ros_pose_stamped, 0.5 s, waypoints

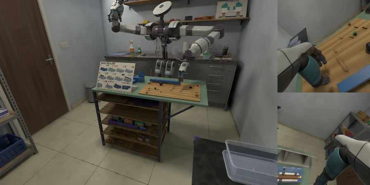R 650 -221 1494, 0 0 -100, 100 0 0, 119, tips 21 -14 152, 30 130 154, 6 130 155. L 519 521 916, -2 1 -100, -97 -25 1, 42, tips 22 -27 153, 34 -89 155, 9 -89 155. Base. Camera 1834 1043 1395, -70 -58 -41, -63 78 -4
right_pose: {position: {x: 0.6498, y: -0.2206, z: 1.4943}, orientation: {x: -0.707, y: -0.708, z: -0.001, w: 0.001}}
right_gripper: {position: 0.1190}
right_thumb: {thumb_x: 0.0213, thumb_y: -0.0136, thumb_z: 0.1519}
right_index: {index_x: 0.0300, index_y: 0.1296, index_z: 0.1536}
right_middle: {middle_x: 0.0057, middle_y: 0.1303, middle_z: 0.1545}
left_pose: {position: {x: 0.5195, y: 0.5212, z: 0.9162}, orientation: {x: -0.790, y: 0.613, z: 0.010, w: 0.000}}
left_gripper: {position: 0.0421}
left_thumb: {thumb_x: 0.0216, thumb_y: -0.0266, thumb_z: 0.1532}
left_index: {index_x: 0.0338, index_y: -0.0889, index_z: 0.1549}
left_middle: {middle_x: 0.0087, middle_y: -0.0891, middle_z: 0.1547}
base: {forward: 0.0000, left: 0.0000, turn_left: 0.000}

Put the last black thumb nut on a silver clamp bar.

right_pose: {position: {x: 0.6497, y: -0.2207, z: 1.4943}, orientation: {x: -0.707, y: -0.708, z: -0.001, w: 0.000}}
right_thumb: {thumb_x: 0.0212, thumb_y: -0.0135, thumb_z: 0.1519}
left_pose: {position: {x: 0.4963, y: 0.6144, z: 0.9026}, orientation: {x: -0.801, y: 0.599, z: 0.006, w: 0.005}}
left_gripper: {position: 0.0422}
left_thumb: {thumb_x: 0.0216, thumb_y: -0.0281, thumb_z: 0.1532}
left_index: {index_x: 0.0338, index_y: -0.0869, index_z: 0.1549}
left_middle: {middle_x: 0.0087, middle_y: -0.0877, middle_z: 0.1547}
base: {forward: 0.0000, left: 0.0001, turn_left: 0.000}
